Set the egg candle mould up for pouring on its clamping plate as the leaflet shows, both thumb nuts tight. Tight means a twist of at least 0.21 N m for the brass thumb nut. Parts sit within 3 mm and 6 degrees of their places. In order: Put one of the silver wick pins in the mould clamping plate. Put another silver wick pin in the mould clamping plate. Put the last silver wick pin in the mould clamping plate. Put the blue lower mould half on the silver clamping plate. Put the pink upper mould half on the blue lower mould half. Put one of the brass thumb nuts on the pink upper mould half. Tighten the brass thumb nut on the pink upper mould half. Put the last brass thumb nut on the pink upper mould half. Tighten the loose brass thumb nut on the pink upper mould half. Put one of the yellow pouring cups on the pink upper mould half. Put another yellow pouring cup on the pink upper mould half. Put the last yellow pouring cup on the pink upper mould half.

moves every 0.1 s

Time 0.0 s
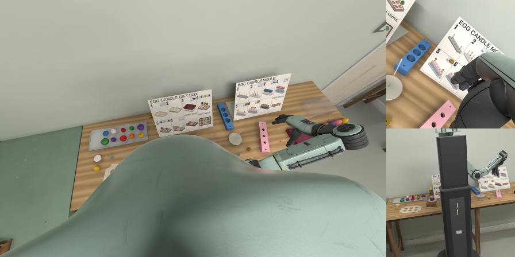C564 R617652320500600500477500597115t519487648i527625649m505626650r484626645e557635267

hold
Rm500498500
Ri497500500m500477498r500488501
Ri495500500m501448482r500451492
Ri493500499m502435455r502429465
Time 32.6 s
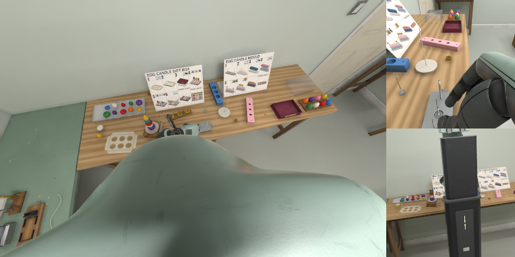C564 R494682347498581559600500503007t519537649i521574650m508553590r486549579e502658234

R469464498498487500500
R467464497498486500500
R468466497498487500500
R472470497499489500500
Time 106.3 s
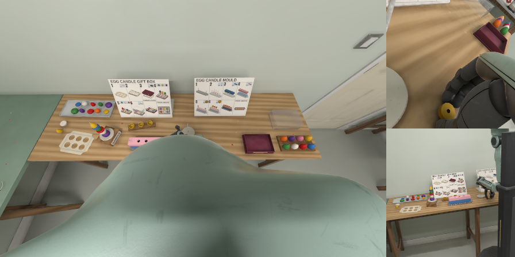C564 R506719328501600499598500522029t520532649i531580650m508581650r487548580e499658234

Rt500504500i500495500m500495500
Rt500504500i500495500m500495500
Rt500501500i500494500m500495500
Rt500499500i500499500m500498500
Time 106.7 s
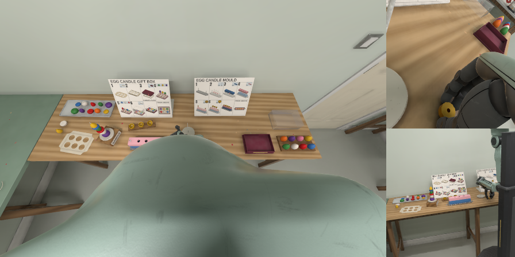C564 R506719328501600499598500522022t520535649i531575650m508575650r487548580e499658234

Rt500506499i499498499m500498499r500500499
Rt501513497i499497498m500497498r500500497
Rt501517496i499494498m500495498r500500496
Rt501515496i499493498m500494498
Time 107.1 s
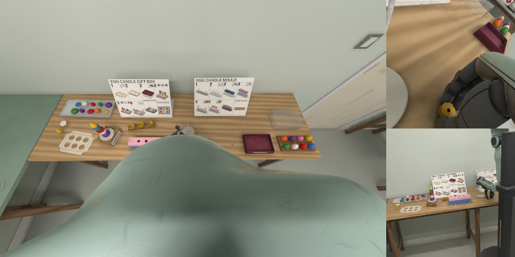C564 R506719328501600499598500522020t520536649i531575650m508575650r487548577e499658234

Ri499492498m499493497r500500497
Rr500500497
R500497500r500500497
R500494500r500501497
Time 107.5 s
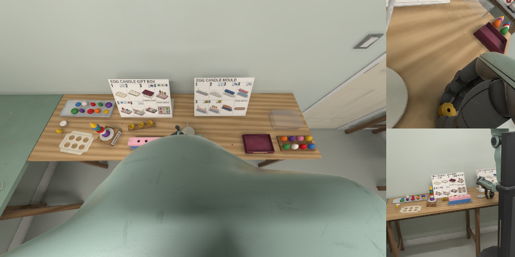C564 R506719328501600499598500522019t519537649i531575650m508575650r487548573e499658234

R500491500r500501497
R500489500
R500487500r500501497
R500486500
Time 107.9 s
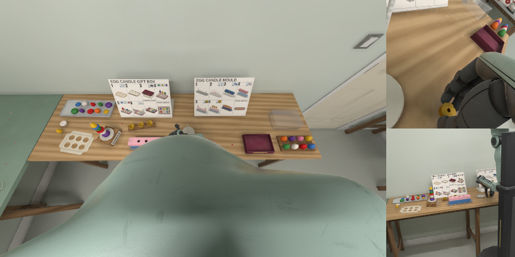C564 R506714328501600499598500522019t519537649i531575650m508575650r487550570e499658234

R500491500
Rr500501498
hold
hold
R495493501500499500500
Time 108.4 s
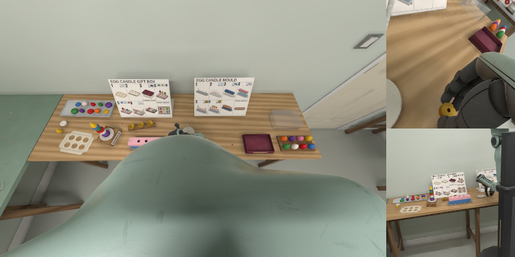C564 R506712328501600499598500522019t519537649i531575650m508575650r487551567e499658234

R490486501501497500500
R482483501501493501500
R475483500501489501500
R470482501501485501500
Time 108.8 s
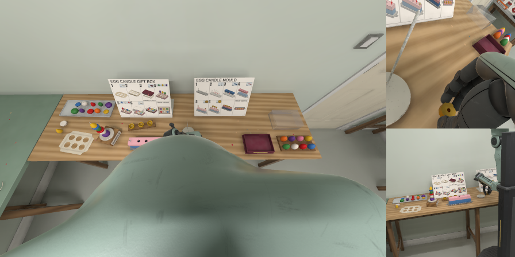C564 R498705328500600501595500532019t519537649i531575650m508575649r487551567e501658234

R467481502501483501500
R467482502501482501500
R468484501501481501500
R469486501501481501500
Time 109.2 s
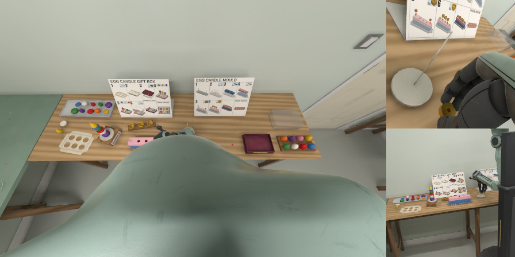C564 R484697329500600502583499556019t519537649i531575650m508575649r487551567e503658233

R471487501500481501500
R473488501500481501500
R474489501500482501500
R476490501500482501500
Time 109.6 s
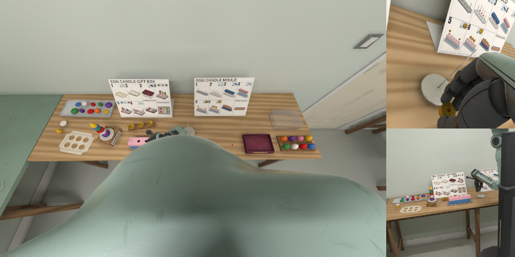C564 R471692329499600502563499577019t519537649i531575650m508575649r487551567e505658234

R477491501500481501500
R478492500500481501500
R478492500500482500500
R479492501499482500500
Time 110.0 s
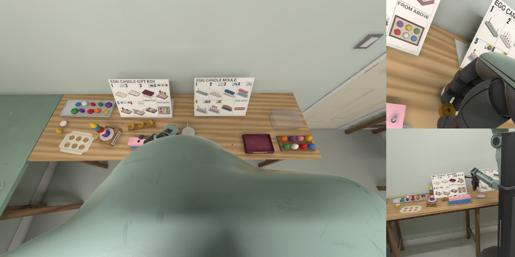C564 R461688329498600502539499592019t519537649i531575650m508575649r487551567e505658235

R480493501499481500500
R481494501500481500500
R482494500500482500500
R482494500500482500500
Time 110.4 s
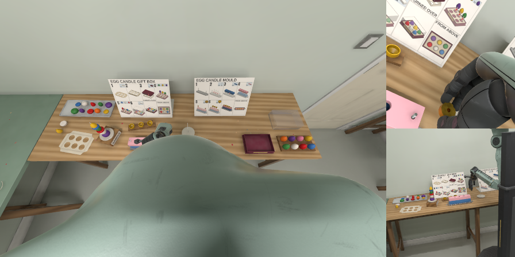C564 R453685329499600500511500599019t519537649i531575650m508575649r487551567e505658236

R482494500500482499500
R483495500500482499500
R483496500500482499500
R484496500500482499500
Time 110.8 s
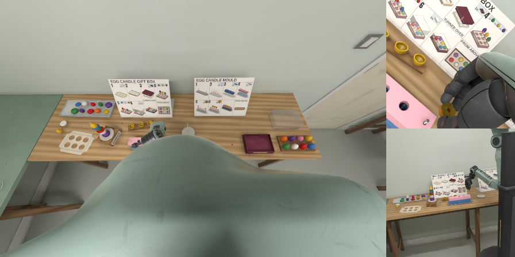C564 R445683329502600501483500599019t519537649i531575650m508575649r487551567e503658237

R484496499500481499500
R484496500500482499500
R484497500501482499500
R485497500501482500500
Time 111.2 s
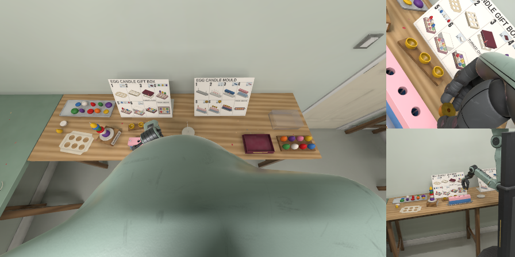C564 R438682329504600502456500590019t519537649i531575650m508575649r487551567e501658240

R485497500501482500500
R485497499501482499500
R485497499501482499500
R485498500501482499500
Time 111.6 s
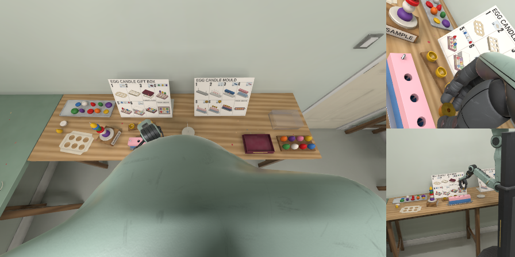C564 R431680329504600505432499574019t519537649i531575650m508575649r487551567e498659244

R485498500501482499500i499491497m500494498r500501500
R485498499501481499500
R486498499501482499500
R486499500501482500500
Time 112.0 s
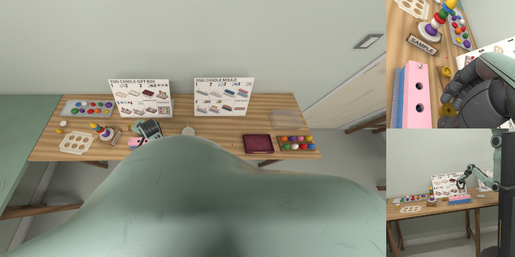C564 R424680329505600508414500552019t519537649i531574650m508575650r486552567e494659249

R486499500501482500500
R486499499500482500500
R486499499500482500500
R487499500501482500500
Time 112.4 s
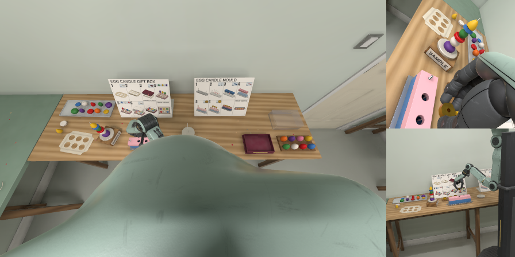C564 R418679329503599511403500525019t519537649i531574650m508575650r486552567e490658255

R487499500501482500500
R486500500500482500500
R486501500500482500500
R487500500500482501500
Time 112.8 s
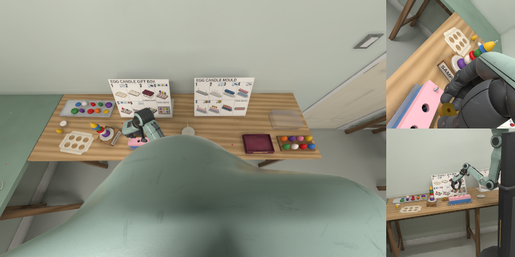C564 R412679329500599512400500497019t519537649i531574650m508575650r486552567e485657263

R487500500499481501500
R487501500499481500500
R487502500499482500500
R487502500499482500500
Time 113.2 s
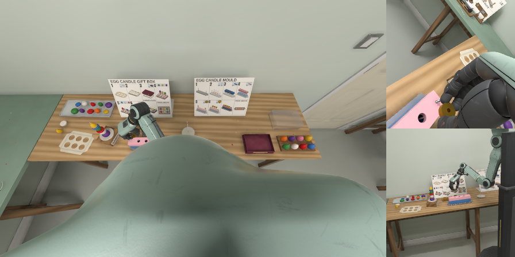C564 R406680329496599511405500469019t519537649i531574650m508575650r486552567e479655271

R487502500499482499500
R487503500498482499500
R487504500497482499500
R487505500498482499500
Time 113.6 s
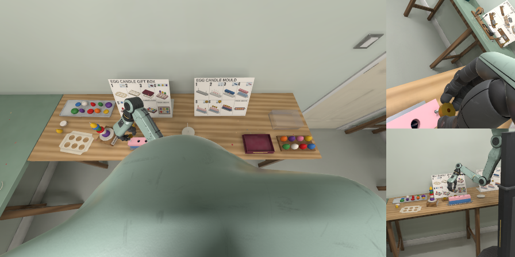C564 R400682329495600507418500443019t519537649i531574650m508575650r486552567e472650280

R487506501498483498500
R488508501497483497500
R488509500497483497500
R489512500498486498500t503514496i498492498m500494498
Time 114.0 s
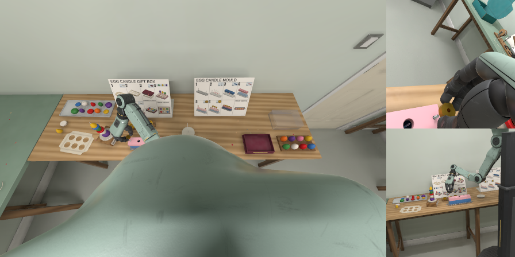C564 R394686329498600502436500423019t519537649i531574650m508575650r486552567e463644288

R492515500498489498500
R495515500499493498500
R497513500
R500508500500499500500
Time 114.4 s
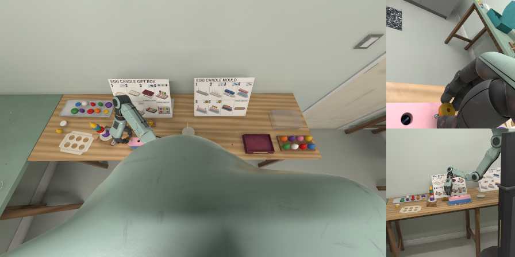C564 R392692328500600500445500416019t520537649i531575650m508575650r486552567e459641291

R501502500
hold
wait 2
R499501499
R499503499
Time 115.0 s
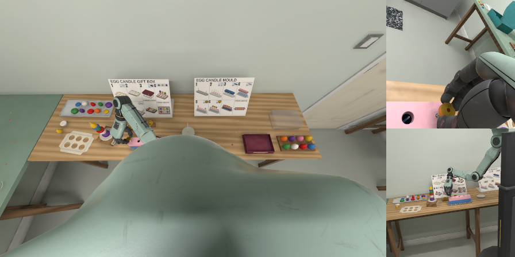C564 R392693328500600500446500416019t520537649i531575650m508575650r486552567e459641291

R500504499
R500503500
R500503500t500514496
R500503500
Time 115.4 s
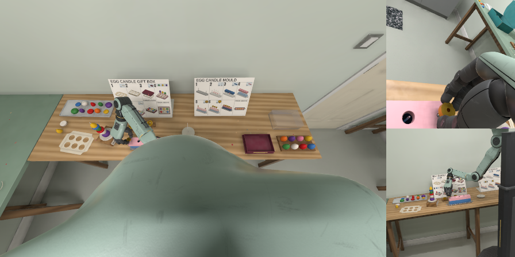C564 R391695328500600500446500416019t520537649i531575650m508575650r486552567e459641291

R500503500
R500503500
R500503500
R500504500
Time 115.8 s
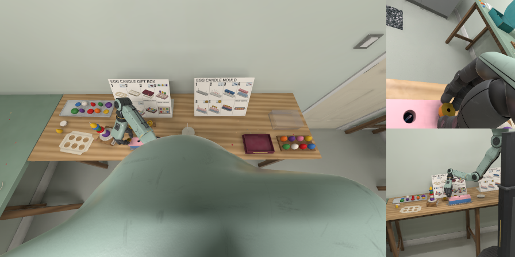C564 R391696328500600500446500416019t519537649i531575650m508575650r486552567e459641291

R500504500
R500503500
R500503500
R500503500
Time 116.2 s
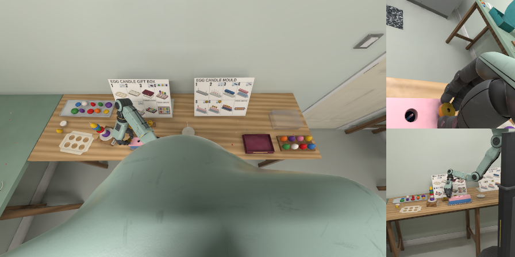C564 R391698328500600500446500416019t519537649i531575650m508575650r486552567e459641291

R500503500
R499505500
R500500500
hold
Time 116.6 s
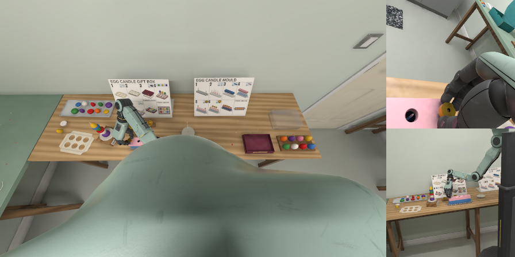C564 R391698328500600500446500416019t519537649i531574650m508575650r486552567e458641291

R499501500
hold
hold
hold
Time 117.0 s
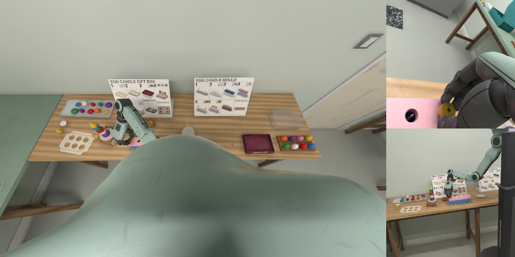C564 R391698328500600500446500416019t519537649i531574650m508574650r486552567e458641291

R499501501500508500500
R500500501500518500500t502518494i498490496m500493497
R500500501501530500500t502519494i498489496m500492497
R500501500501540500500
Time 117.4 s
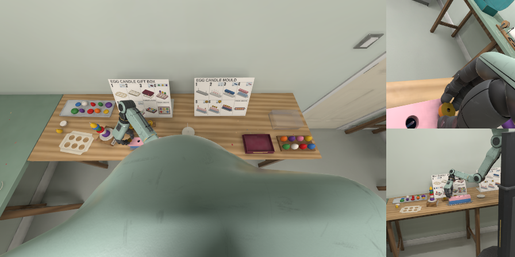C564 R391698328501600500426500433019t519537648i530574650m508574650r486552567e464646286

R500500500500543501500
R500501500500541501500
R500501500501539501500
R500500500501537500500
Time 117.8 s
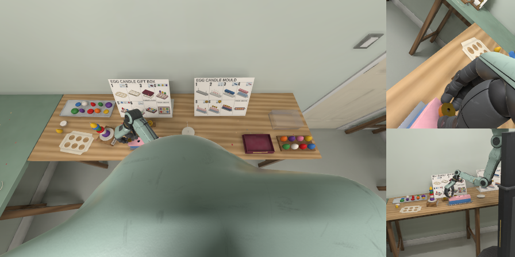C564 R391698328500600500401500490019t519537648i530574650m508574650r486552567e475654271

R500500500501534500500
R500501500501532500500
R500500500501531501500
R500500500500530500500
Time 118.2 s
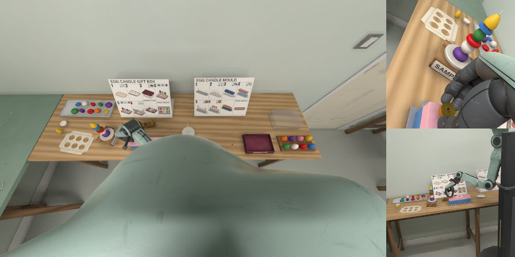C564 R392698328500600500408500540019t519537648i530574650m508574650r486552567e481657261

R499500500500530500500
R499501500501530500500
R500500500501529500500
R500500500500529500500
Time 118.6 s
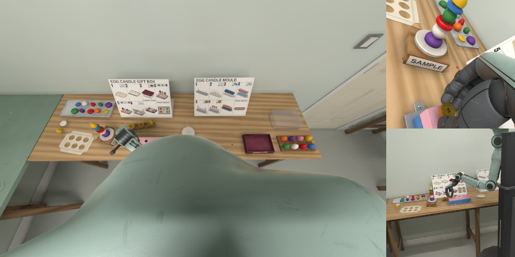C564 R391698328500600500435500576019t519537648i530574650m508574650r486552567e482657257

R499501500500529500500
R499501500500530500500
R499500500500532500500
R499501500500534499500
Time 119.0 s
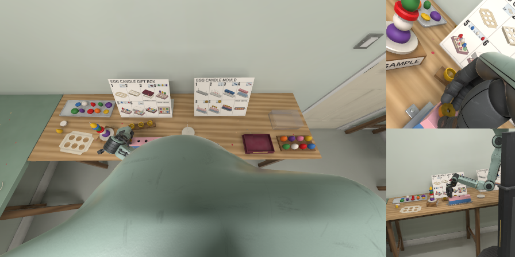C564 R391698328499600500477499597019t519536648i530574650m508574650r486552567e477656257

R499501500499536499500t504520494
R499501500499538500500
R499501500499540499500
R499501500499534499500
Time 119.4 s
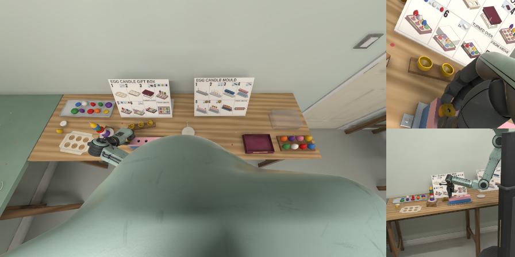C564 R391698328499600501534500594019t519536648i530574650m508574650r486552567e463652262

R499501500500524499500
R499500500499514499500
hold
R500501500499501500500
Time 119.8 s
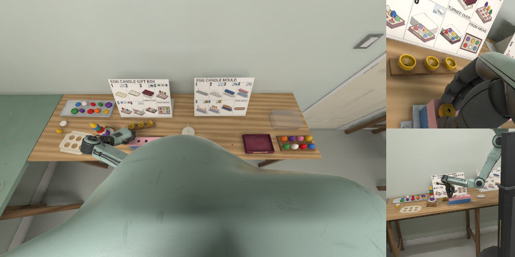C564 R391698328500600501556499583019t519537648i530574650m508575650r486552567e456649264

hold
Rt504518495i499491498
Rt502508498i499496499m500497499
R500501500499498500500t499500500i499500500m500501500
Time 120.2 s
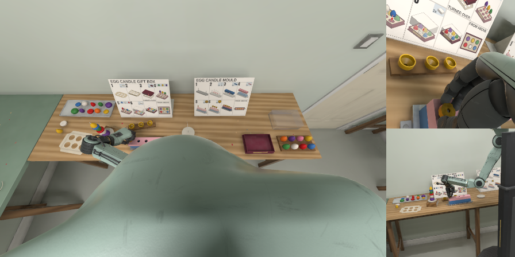C564 R391698328500600501556500583019t519536648i531574650m508575650r486552567e456649264

R500501501499493500500t500499500i500501500
R500501501500487500500m500501500
R500501501500477500500t500499500i500501500m500501500
R500500501500466500500t500499500i500502500m500502500
